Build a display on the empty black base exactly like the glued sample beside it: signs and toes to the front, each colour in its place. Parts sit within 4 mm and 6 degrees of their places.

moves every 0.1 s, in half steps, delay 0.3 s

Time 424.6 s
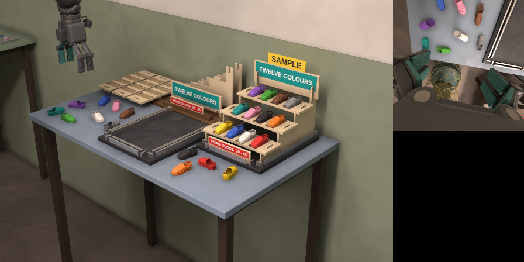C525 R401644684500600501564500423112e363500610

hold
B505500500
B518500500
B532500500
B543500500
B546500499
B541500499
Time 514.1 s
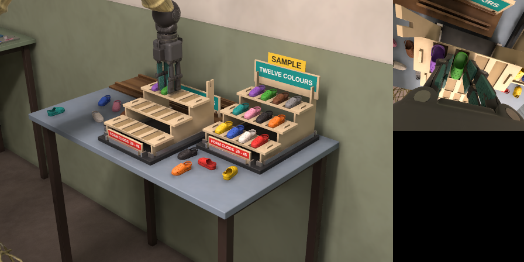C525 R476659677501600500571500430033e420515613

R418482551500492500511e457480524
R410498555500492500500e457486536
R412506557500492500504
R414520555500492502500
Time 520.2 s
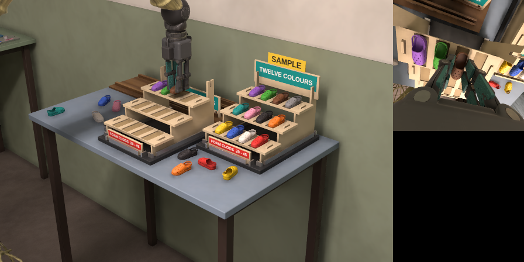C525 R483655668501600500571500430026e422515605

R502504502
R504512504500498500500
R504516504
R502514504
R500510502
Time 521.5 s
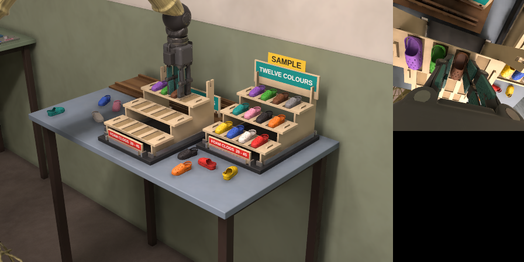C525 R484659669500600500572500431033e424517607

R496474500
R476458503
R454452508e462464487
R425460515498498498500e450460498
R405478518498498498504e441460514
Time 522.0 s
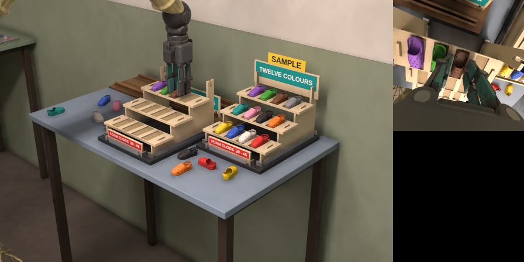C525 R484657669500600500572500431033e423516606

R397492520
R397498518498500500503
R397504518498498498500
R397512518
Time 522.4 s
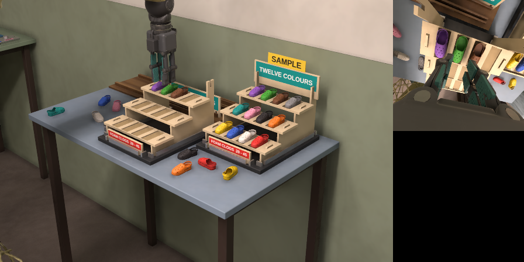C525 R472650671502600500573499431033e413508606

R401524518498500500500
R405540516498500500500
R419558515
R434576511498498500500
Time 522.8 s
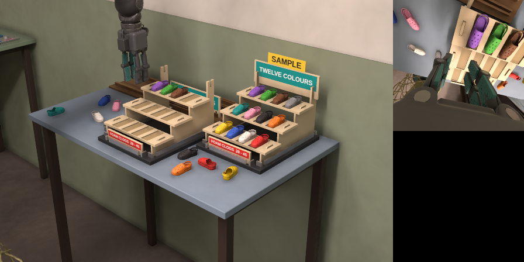C525 R450650675503600499573497432039e399502612

R454590508
R470592507
R486578503
R494560500
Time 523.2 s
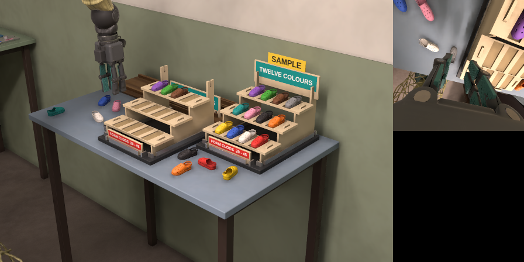C525 R429662679504600497573495432039e392503626

R498534500
R498514500
R500502500
hold
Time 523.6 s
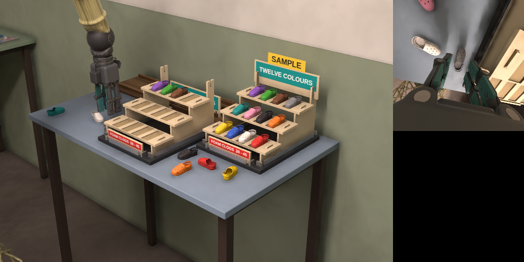C525 R425679680504600497573495432039e395512639

R500500500
hold
hold
hold
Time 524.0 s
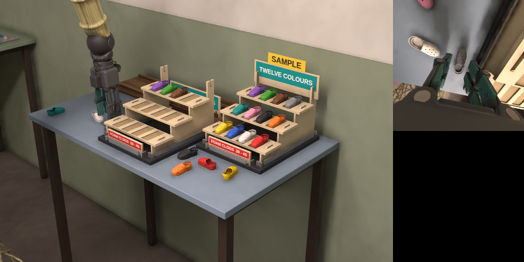C525 R425681680504600497573495432039e396514641

R504508500500494500500
R506520498500490500500
R504534498500492500500
R502542498500494500500
R500534500
R500520500
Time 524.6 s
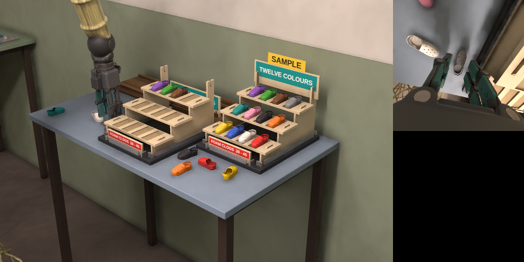C525 R426682680504600497575495434039e397515641

hold
hold
R498500500500500500485
hold
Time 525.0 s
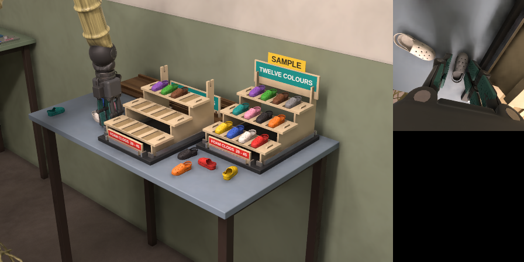C525 R426690679504600497578495437039e400520646

hold
R500502500
hold
R500500500500500500497
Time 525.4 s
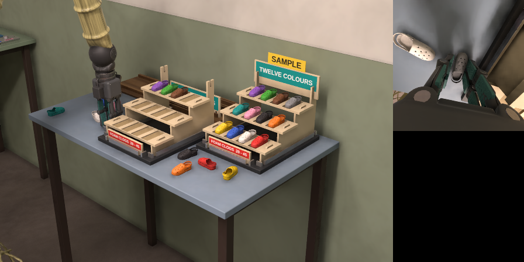C525 R426690679504600497578495437026e400520646

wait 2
R500486500
R500470500500496500500
R500454498500486500500
R502448498498474500500
R504450500498466502500
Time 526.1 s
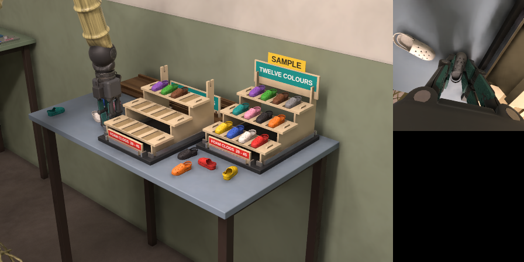C525 R426690679504600497578495437026e400520645

R506454500498462502500e518476443
R508458498498460502500
R506458496498462502500
R506458498498462502500
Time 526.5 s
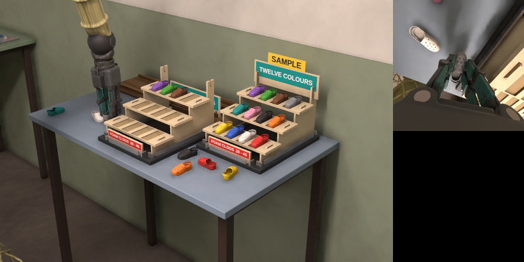C525 R426679679504600497587495451026e399513636

R510458498500462502500
R512460498500462502500
R514460497498460502500
R514460495498460502500
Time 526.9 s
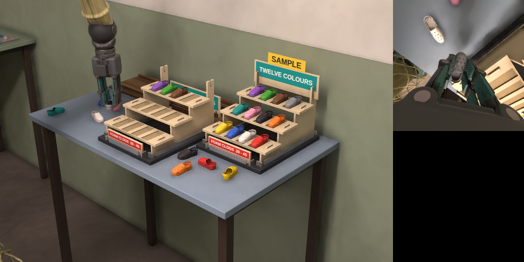C525 R428670679504600497598495479026e403508624

R514462497498462502500
R518464495500462502500
R522464495500462502500
R524464495500462500500
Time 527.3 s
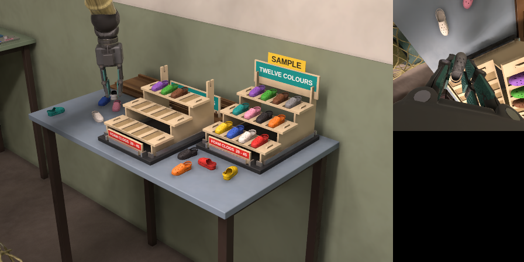C525 R431661678504600498600497508026e408507611

R524466493498462500500
R526470493498462502500
R528472493500462502500
R532474491500462502500e540522442
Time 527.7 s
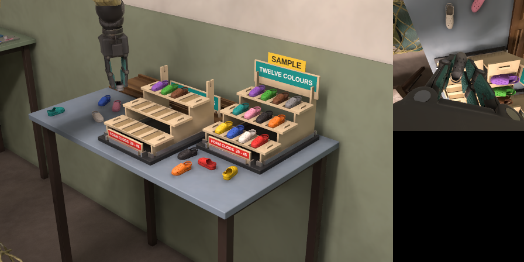C525 R436653676503600499593497536026e414507599

R532476489500460502500
R534478489500460502500
R536480489500462502500
R536484491500462500500
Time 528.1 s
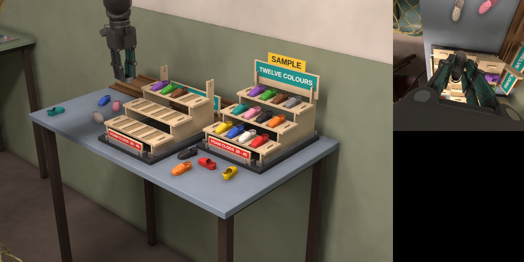C525 R441648675503600499581498558026e422511586

R536486491500462500500
R536488489500462502500
R539490488500462502500
R540492490500462500500
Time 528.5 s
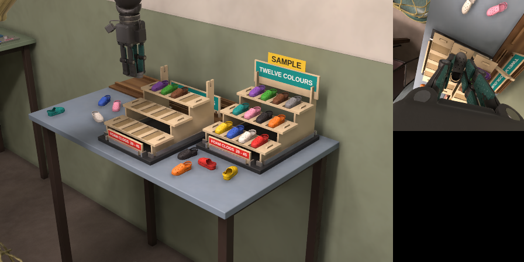C525 R449643673502600500561499580026e429516576

R538492489500462500500
R538494489500460502500
R540494490502460502500e529538465
R540496490502462500500e527538469
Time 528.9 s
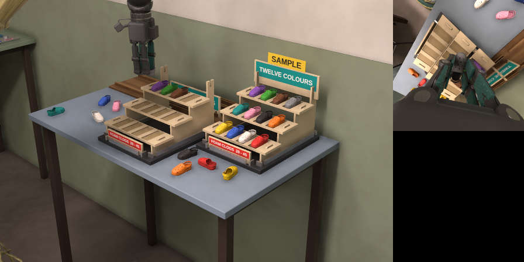C525 R458640670501600500532499595026e435522568

R541496488502462500500
R536498489502462500500
R538500489500462500500
R540502490500462500500
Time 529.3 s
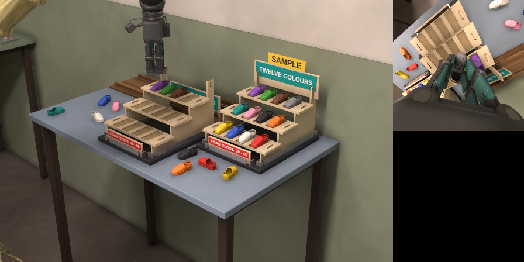C525 R466639668500600501506499600026e441530561

R540502490502460500500
R538504489502462500500
R538508489502462500500
R538514489502462500500
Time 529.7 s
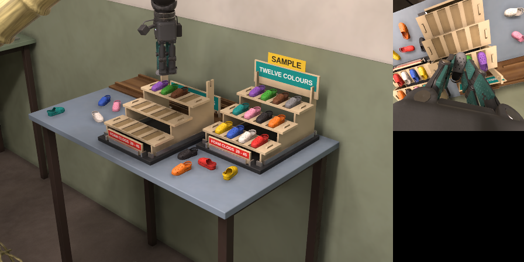C525 R474639665499600502478498597026e446537557

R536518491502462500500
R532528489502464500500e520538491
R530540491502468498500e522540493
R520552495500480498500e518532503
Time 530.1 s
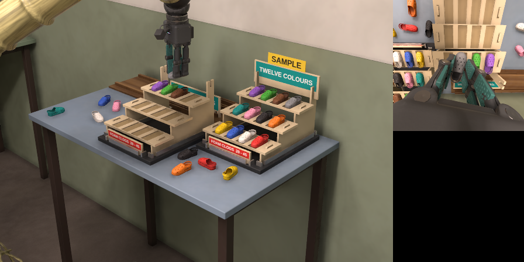C525 R484641662498600503447497585026e449543553

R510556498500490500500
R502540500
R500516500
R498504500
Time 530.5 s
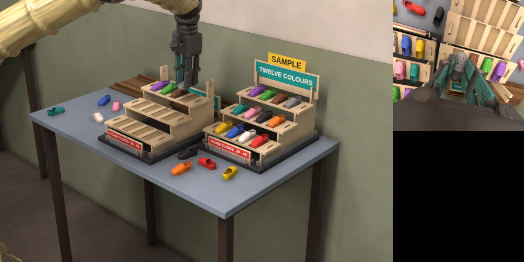C525 R491649660498600503430496571025e454551552

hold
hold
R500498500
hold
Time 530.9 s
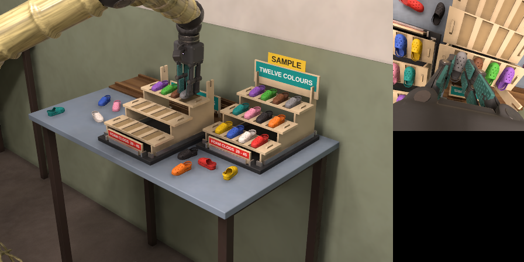C525 R491655660497600503429496570025e455553553

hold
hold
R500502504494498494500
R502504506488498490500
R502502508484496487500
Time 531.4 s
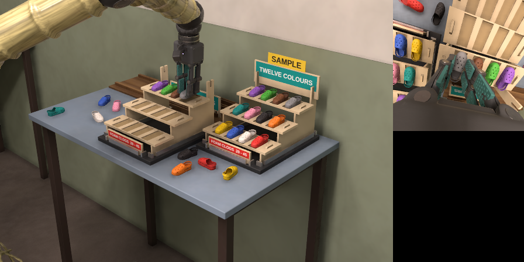C525 R491655660497600503429496570025e455553553

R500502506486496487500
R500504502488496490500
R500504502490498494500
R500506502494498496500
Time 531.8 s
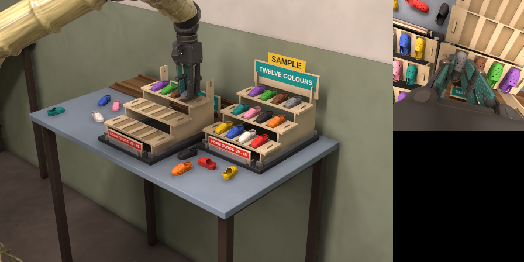C525 R492656661502600498428503569025e454550559

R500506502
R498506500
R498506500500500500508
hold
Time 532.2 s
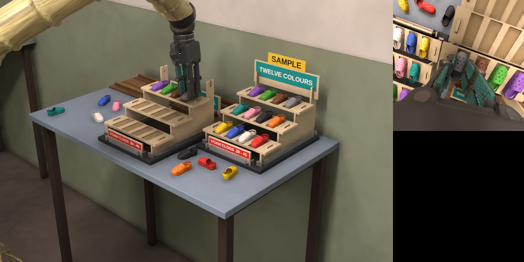C525 R492657662509599490427513567025e453547565

hold
hold
hold
hold
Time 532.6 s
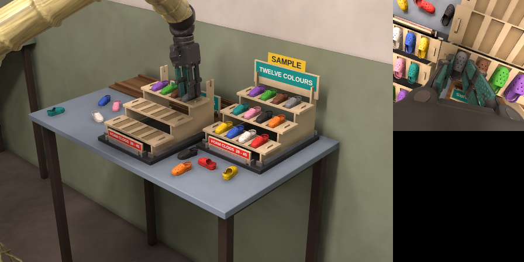C525 R492658662509599490427514566033e453547565

R500486500
R498470502
R484450507e490484490
R463440515
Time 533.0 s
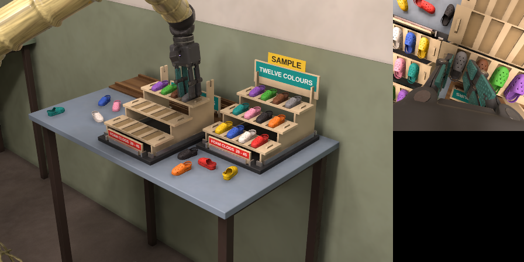C525 R492658662509599490427514566033e453547565

R437450526502502502500
R414472537502502502503
R402494540502500502500e487478526
R400506542502500502506e491482530
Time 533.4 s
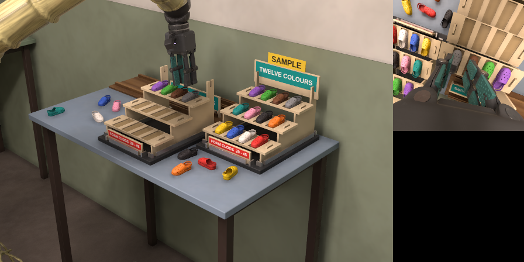C525 R487647664509599490427513567033e451544564

R400514540502502504500e491484536
R402518538502502504504e490486542
R402520540504500502500e490488544
R402522540504500502504e490488548
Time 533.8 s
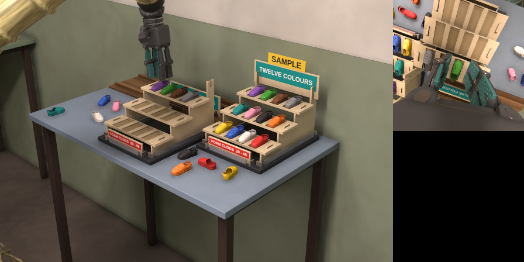C525 R469646671508599492427512567040e448538569

R400524540504502504500e490488556
R402526540e490490560
R404528538502500504500
R404528538504500504500
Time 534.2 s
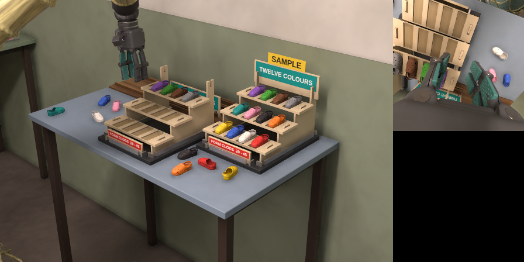C525 R445651681507600494427509568048e445534579

R404528540
R404530540504502502503e481498571
R404530540504502502503
R406530538504500504500
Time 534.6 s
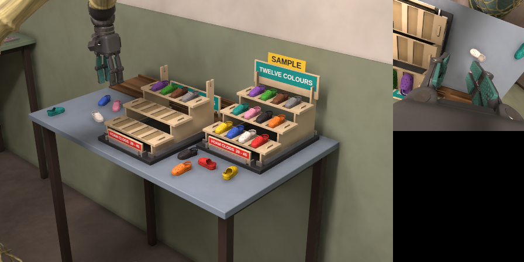C525 R427656688505600495428507569048e442532593

R404530538504500504500
R404534538
R406534540504500502500e467506583
R406536540504500504500e467512583
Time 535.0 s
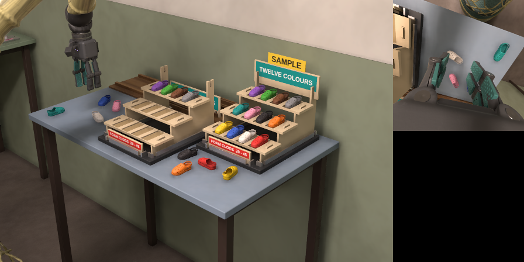C525 R404663698503600497428504569051e436531610

R410538537504502504500e461514583
R417542535e459516580
R437544526
R461542514502500502500
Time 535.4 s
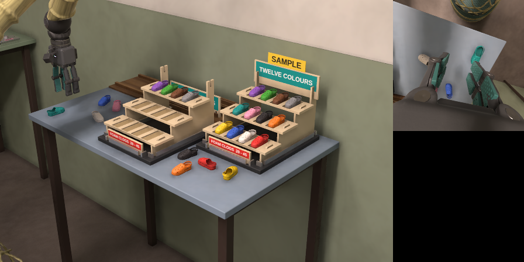C525 R384671706501600499428502570051e428532628

R486528505
R498514500
R500504500
hold
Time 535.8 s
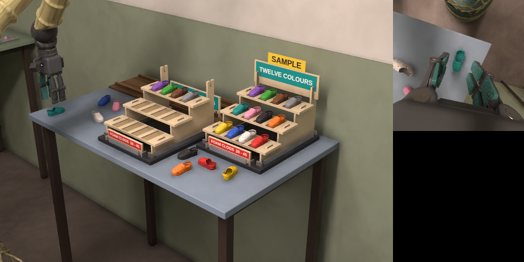C525 R372680711501600500429500570051e421535643

hold
hold
hold
hold
R502510502500498500500
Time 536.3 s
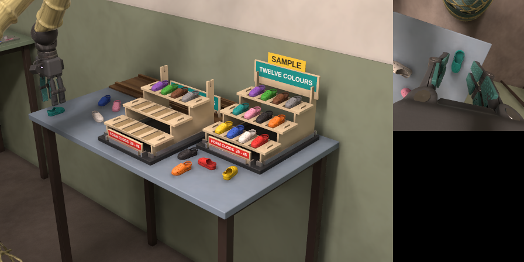C525 R372681711500600500429500570051e420536644

R506522502
R506536502
R502540502
R500532500
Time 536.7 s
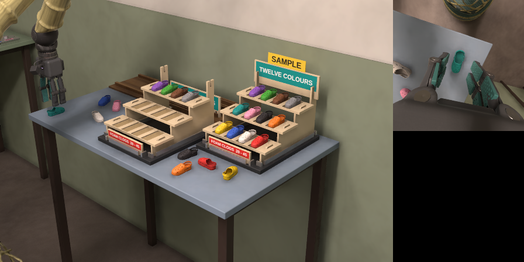C525 R372683711500600500428500570051e421537645

R500518500
hold
hold
R500500500500500500473
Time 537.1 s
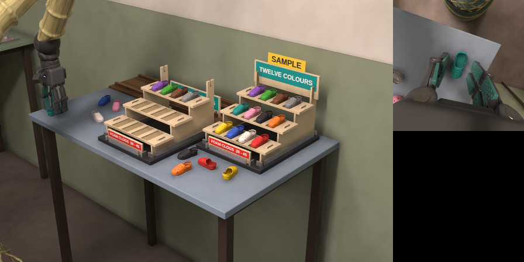C525 R373690711500600500428500570051e420540649

hold
hold
hold
hold
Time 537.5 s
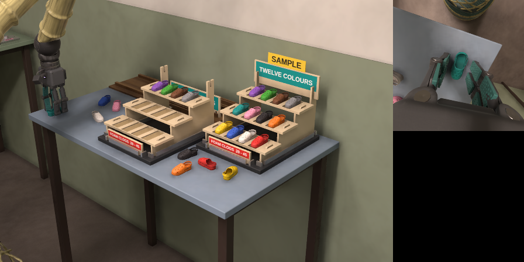C525 R373690711500600500428500570048e420541650

hold
R500500500500500500497
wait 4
R500486500
R502470498500504500500
R508458494502516500500e505474468
R516456491500526500500
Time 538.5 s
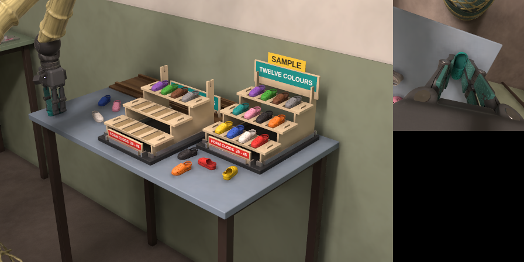C525 R373690711500600500428500570026e420541650

R520462489500534500500
R522470489500538500500
R524474489500538500500
R527476487500538500500
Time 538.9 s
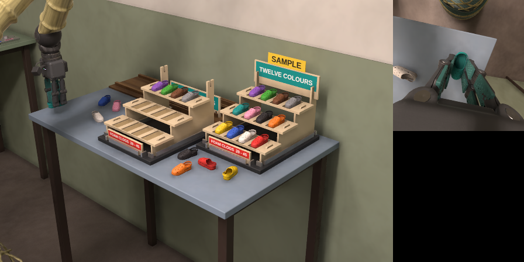C525 R376682710500600501439499579026e421536644

R529478485498538500500
R529478485498538500500
R529480485500538500500e497478472
R529482483500538500500e497480474
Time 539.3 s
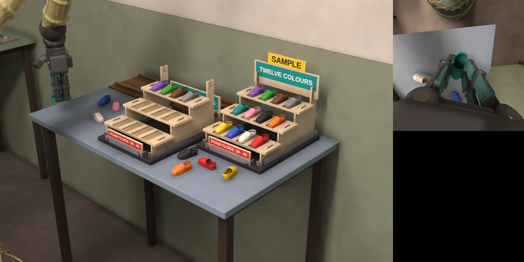C525 R381676707500600501464499593026e419529638

R531484483500538500500e495478476
R531486485500538500500e491480478
R531486485500538498500e491480478
R531486483498538498500e491480478
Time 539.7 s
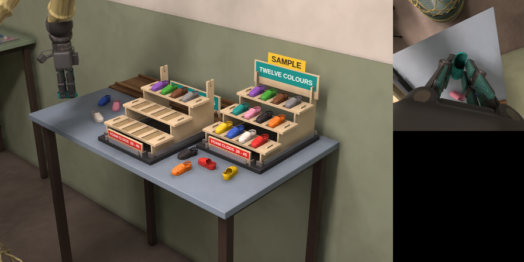C525 R387672704500600501488499599026e418524632

R533486481498538500500e491480480
R533488483500538500500e491480480
R533488483500538500500
R531490483500538500500
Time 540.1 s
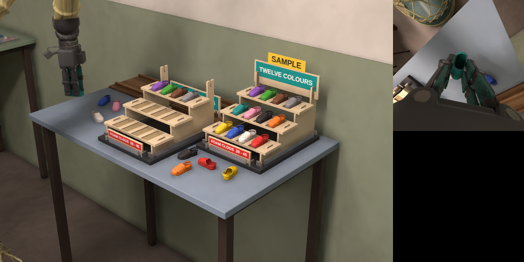C525 R394669700500600501520499598026e417520627

R533490483500538500500
R531490483500538500500
R533490483500538498500
R533490483500538498500
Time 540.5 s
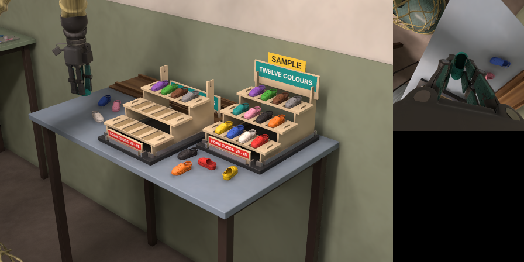C525 R401667696500600501547499588026e415516622

R533490483498538500500
R533490483498538500500
R533492483500538500500
R533492483500538500500
